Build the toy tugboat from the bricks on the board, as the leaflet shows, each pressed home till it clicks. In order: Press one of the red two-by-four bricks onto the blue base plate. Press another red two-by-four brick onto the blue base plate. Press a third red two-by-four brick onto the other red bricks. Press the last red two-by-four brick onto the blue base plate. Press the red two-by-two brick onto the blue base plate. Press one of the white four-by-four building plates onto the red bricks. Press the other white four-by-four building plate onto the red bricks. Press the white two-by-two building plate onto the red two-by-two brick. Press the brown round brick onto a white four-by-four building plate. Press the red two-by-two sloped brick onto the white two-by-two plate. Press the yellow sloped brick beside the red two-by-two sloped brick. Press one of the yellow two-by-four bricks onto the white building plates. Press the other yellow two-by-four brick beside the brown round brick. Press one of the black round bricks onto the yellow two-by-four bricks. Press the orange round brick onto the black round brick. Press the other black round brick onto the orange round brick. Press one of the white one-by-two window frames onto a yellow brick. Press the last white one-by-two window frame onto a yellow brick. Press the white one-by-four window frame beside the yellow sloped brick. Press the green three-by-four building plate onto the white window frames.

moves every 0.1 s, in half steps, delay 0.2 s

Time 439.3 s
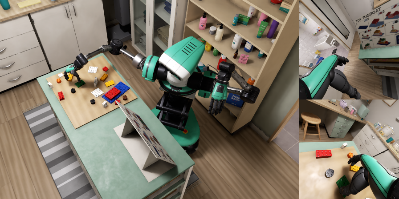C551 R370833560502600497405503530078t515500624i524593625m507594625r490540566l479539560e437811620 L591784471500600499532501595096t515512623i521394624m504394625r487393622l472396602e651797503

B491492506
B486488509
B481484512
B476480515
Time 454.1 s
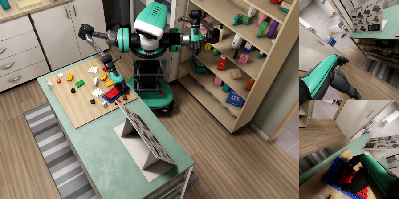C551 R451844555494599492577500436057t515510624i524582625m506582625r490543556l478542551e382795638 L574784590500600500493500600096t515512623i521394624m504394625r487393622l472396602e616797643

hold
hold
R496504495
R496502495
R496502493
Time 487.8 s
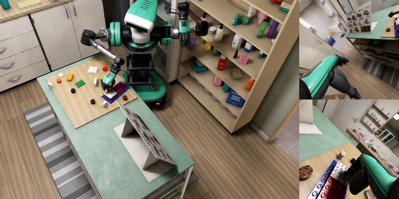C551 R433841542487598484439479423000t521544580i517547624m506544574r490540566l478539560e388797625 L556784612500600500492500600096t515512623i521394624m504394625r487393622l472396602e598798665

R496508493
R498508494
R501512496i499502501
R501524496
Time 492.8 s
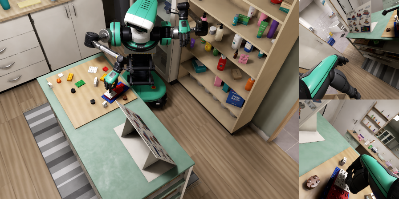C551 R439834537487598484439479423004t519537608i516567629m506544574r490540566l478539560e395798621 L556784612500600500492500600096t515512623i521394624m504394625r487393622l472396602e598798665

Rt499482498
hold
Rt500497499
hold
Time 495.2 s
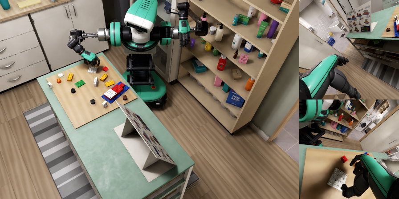C551 R397837603501600498600499491043t515507618i515586619m506544574r490541566l479539560e353829671 L556784612500600500492500600096t515512623i521394624m504394625r487393622l472396602e598798665

hold
hold
hold
hold
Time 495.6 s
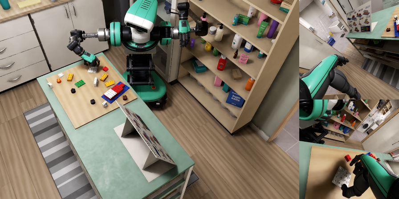C551 R396840605500600500600500492043t515507618i515586619m506544574r490541566l479539560e353831673 L556784612500600500492500600096t515512623i521394624m504394625r487393622l472396602e598798665

hold
hold
R496502495
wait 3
R492522494
R489540491e497502511
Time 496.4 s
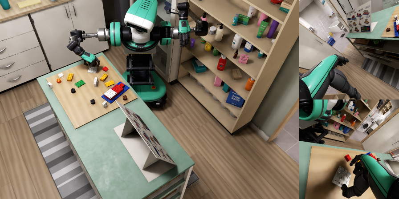C551 R396840604500600500600500492043t515507618i515586619m506544574r490541566l479539560e353830673 L556784612500600500492500600096t515512623i521394624m504394625r487393622l472396602e598798665

R492544492
R496540495
R499530496
R499522496
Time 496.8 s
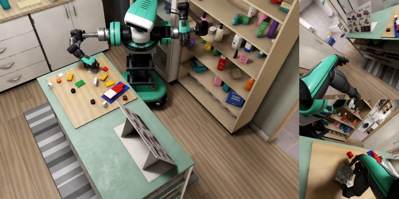C551 R395847604500600500600500492043t515507618i515586619m506544574r490541566l479539560e353831674 L556784612501600500492500600096t515512623i521394624m504394625r487393622l472396602e598797665

hold
R497510497
hold
R496510495502500499500
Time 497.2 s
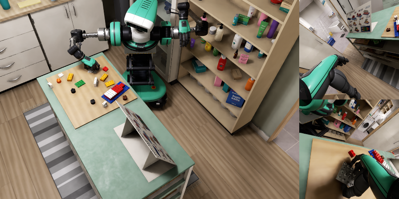C551 R395850604500600500600500492043t515507618i515586619m506544574r490541566l479539560e353832675 L557784612500600500492500600096t515512623i521394624m504394625r487393622l472396602e598797665

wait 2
Rt500505494i500494493
Rt500505493
Rt500505492i500495492
Rt500504502i500497502
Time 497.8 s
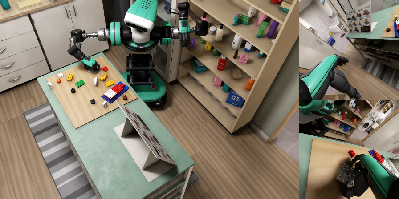C551 R395850604500600500600500492041t515508617i515585618m506544574r490541566l479539560e353832675 L557784612500600500492500600096t515512623i521394624m504394625r487393622l472396602e598798665

Ri500497504m500500498r500500498l500500498
R497500497t500506501i501494499m500500497r500500497
R497502497t500507497i501493496m500500497l500500497
R497500497t501508495m500500497r500500497
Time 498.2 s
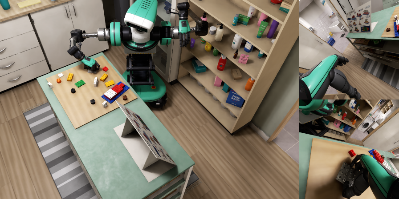C551 R395850604500600500600500492035t515512614i515581614m506544574r490541566l479539559e353832675 L556784612500600500492500600096t515512623i521394624m504394625r487393622l472396602e598797665

R499494496i501492497l501501498
R499492496t500510498i501491498m500500498r500501498
R499492496i502489497m500500498l500501499
R497488497t500510498i502488497r500501498l500500499
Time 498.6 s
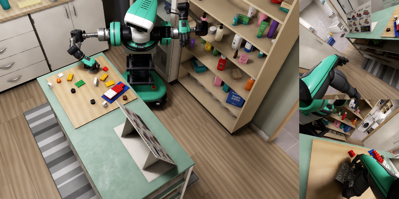C551 R395849604500600500600500492035t516513612i515582612m506544570r490540562l479539556e353832675 L556784612501600500492500600096t515512623i521394624m504394625r487393622l472396602e598798665

R497490497t501512498m500500498l500500499
Ri501488497l500500498
R499502496t500514498i501487497m500500498r500500498
Rt500514497i501486496
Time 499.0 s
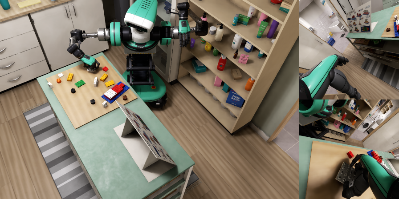C551 R395846604500600500600500492035t515512612i516581612m506544568r490542560l479540555e353831674 L556784612501600500492500600096t515512623i521394624m504394625r487393622l472396602e598797665

Rt500515497i502485496m500501498r500501498l500501499
R496488495t501516497m500501498l500501499
R497460497
R504438491t501517496i503484495m500500498r499501498l501501499
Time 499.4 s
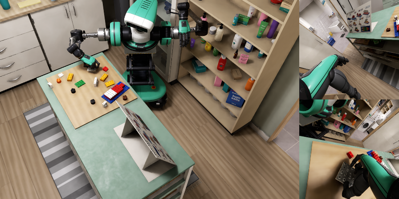C551 R395846604500600500600500492036t515512612i515581612m506544565r490542558l478541553e353831674 L556784612500600500492500600096t515512623i521394624m504394625r487393622l472396602e598797665

R512424482500502500500
R532434464500508500500
R558462439500520500500
R577488419502528499500i501484496l500500499e518454443
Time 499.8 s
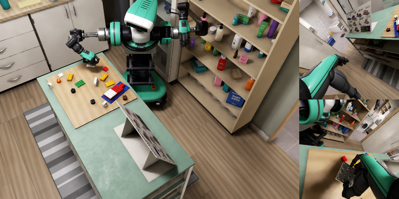C551 R397831601500600500600500491036t515512612i516581612m506545563r490543556l478542552e353826669 L556784612501600500492500600096t515512623i521394624m504394625r487393622l472396602e598797665

R583500411502530499500e524456437
R585504410499528498500
R586502412498528499500
R584504413498530499500
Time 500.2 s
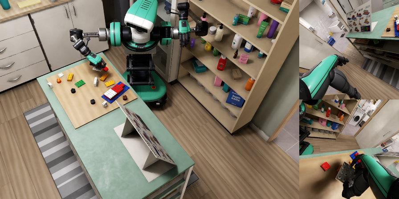C551 R413828585500600502596501471036t515512612i515581612m506545563r489543556l478542551e357817657 L556784612501600500492500600096t515512623i521394624m504394625r487393622l472396602e598798665

R585506410498530499500
R583508411498530499500
R584508413498528499500
R572518424498524499500e558470447
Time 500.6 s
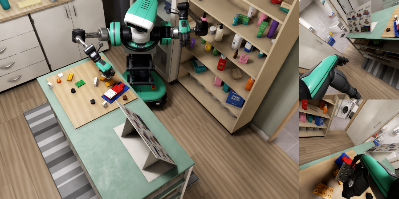C551 R432828566500600501588501452036t515512612i515581612m506545563r489543556l478542551e366807643 L556784612501600500492500600096t515512623i521394624m504394625r487393622l472396602e598798665

R553536442498520499500
R529548463498512499500
R511550480
R502540491
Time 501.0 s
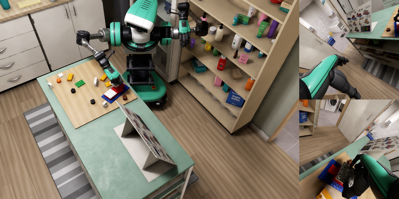C551 R446832552501600501579500438036t515512612i515581612m506545563r489543556l478542551e377803632 L557785612500600500492500600096t515512623i521394624m504394625r487393622l472396602e598798665

R498520494
hold
R499504496500502500500
hold
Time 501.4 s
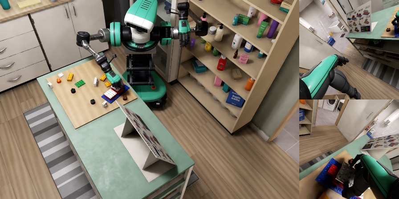C551 R447838551501600500578499438036t515512612i515581612m506545563r489543556l478542551e377805630 L556784612501600500492500600096t515512623i521394624m504394625r487393622l472396602e598798665

hold
R495518497506500498500
R493530496512500499500
R493530496
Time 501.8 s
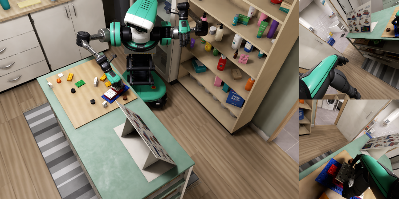C551 R447838551501600500578499437036t515512612i515581612m506545563r489543556l478542551e377804631 L556784612500600500492500600096t515512623i521394624m504394625r487393622l472396602e598798665

R497520497
R497514497
R499512496
R499514496502500499500
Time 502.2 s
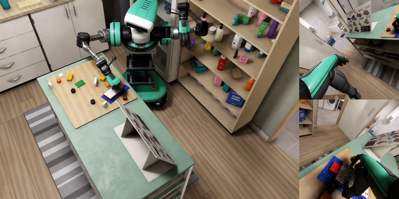C551 R446843551501600505577502437036t515512612i515581612m506545563r489543556l478542551e377806630 L556784612500600500492500600096t515512623i521394624m504394625r487393622l472396602e598798665

Rt500517496i503484496
hold
hold
hold
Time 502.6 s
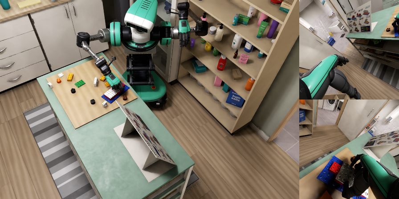C551 R446843551502600505577501437036t515512611i515581612m506545563r489543556l478542551e377806630 L556784612500600500492500600096t515512623i521394624m504394625r487393622l472396602e598798665

R499508496
R497504497502498499500
hold
R497506497
R496508495
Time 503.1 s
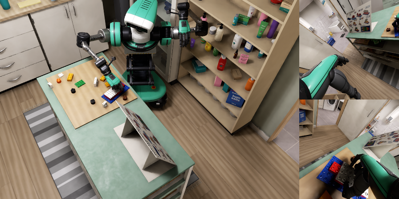C551 R446843551502600505578502437036t515512611i516581612m506545563r489543556l478542551e377806630 L556785612500600500492500600096t515512623i521394624m504394625r487393622l472396602e598798665

hold
R498508492
R498510492
R498514494
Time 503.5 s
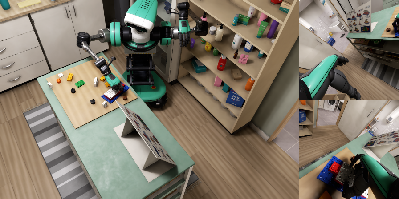C551 R446843551502600505578501437036t515512611i516581612m506545563r489543556l478542551e377806630 L557784612500600500492500600096t515512623i521394624m504394625r487393622l472396602e598798665

R499520496
hold
hold
Rt501516497i501485496
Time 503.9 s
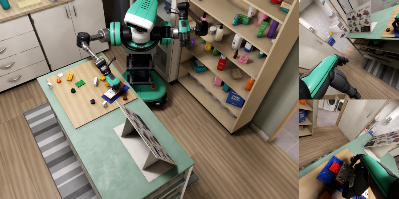C551 R446843551502600505578501437036t515512611i516581612m506545563r489543556l478542551e377806630 L556784612500600500492500600096t515512623i521394624m504394625r487393622l472396602e598798665

hold
hold
R498510494t500508499i501492499
R498500494t499500500i501500500
R498492494t500499502i501501502
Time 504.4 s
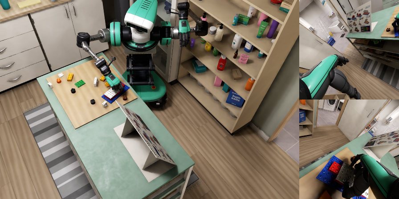C551 R446844551502600505578501437036t515512611i515581611m506545563r489543556l478542551e377807630 L556784612500600500492500600096t515512623i521394624m504394625r487393622l472396602e598798665

R499482496t500498503i501502504
R499464496t500498504i500504506m500500501r500499501l500500501
R497454497m500499505r500498503l500498504
R499470496t500499502i499501502m500500506r501497505l500499503
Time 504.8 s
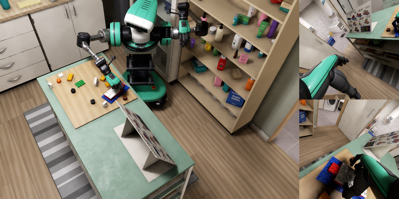C551 R446840551502600505578502437038t515510613i516583614m506545563r489543556l478542551e378806629 L556784612500600500492500600096t515512623i521394624m504394625r487393622l472396602e598798665

R499492496m500500506r500499506l501498505
Rm500500506r500500504l500500503
Rm500499505r500500504l500500503
Rr500500501l500500502
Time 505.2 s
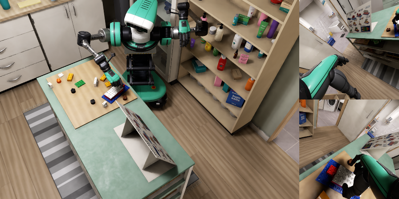C551 R446835551502600505578502437040t515509616i515585617m506544570r490540562l478540556e379803629 L556784612500600500492500600096t515512623i521394624m504394625r487393622l472396602e598798665

Rt515507502i500509501m500500507r500500502
Rt542526499i503529498m498510531r500497514l501499506
Rt555548486i506543491m497552551r497520547l497506530
Rt542565469i508543483m498596531r493571551l488542545
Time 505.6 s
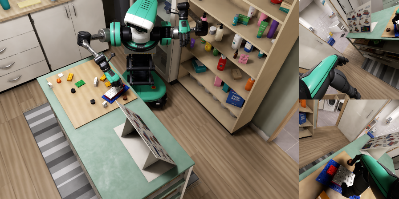C551 R446834551502600505578502437040t523512618i515590618m506543578r490540565l478540558e379803629 L556784612500600500492500600096t515512623i521394624m504394625r487393622l472396602e598798665

Rt509568461i509526485m500595499r493603518l477574526
Rt485551468m502557480r496579491l483571500
Rt481527483i503506494l496544483
Rt489506499i497493507m500500499r500509492l500515489
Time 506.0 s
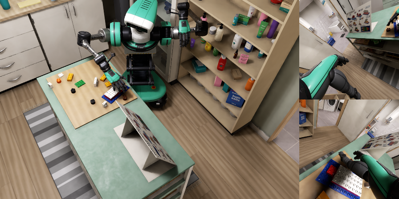C551 R446835551502600505578502437037t575587583i525638603m504640614r483622615l460594604e379803629 L556784612500600500492500600096t515512623i521394624m504394625r487393622l472396602e598798665

Rt495487510i491462524m499464517r500481511l502498502
Rt490472514i491430528m500414505r504430512l507459516
Rt478460509i496418513m502406470r507405479l515426497
Rt467455496i499445501m502436453r506427454l516430468
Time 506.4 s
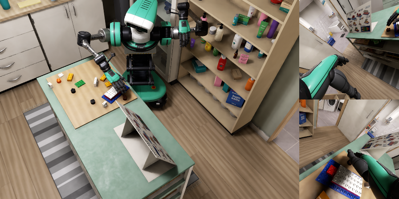C551 R446835551502600505578502437012t556595582i520618618m504626620r483628611l460616592e379803629 L556784612500600500492500600096t515512623i521394624m504394625r487393622l472396602e598798665

Ri500477497r504470454l506461457
Rt485482496i500495499l505490475
Rt495495498m500498496r500500492l504500493
R499504498498500499500t498498498i501496499m500500496l501500496
